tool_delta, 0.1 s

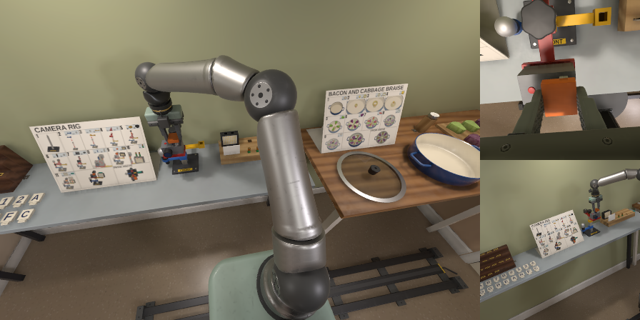R -251 455 498, 0 100 0, 99 0 15, 37. Base. Camera 721, 0 76 64, 100 0 0

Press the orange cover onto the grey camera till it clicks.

R500501505499499500490 B500500500
